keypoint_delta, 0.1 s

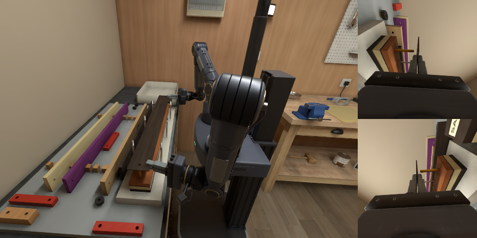R -51 424 1118, -98 0 -22, 0 100 0, 2. L -82 422 447, -95 -1 31, 1 -100 0, 2. Base. Camera 590, 2 47 88, 100 -4 0

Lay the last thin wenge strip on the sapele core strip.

R500501504500505499500496499 L499501504500504500500495500 B500500500
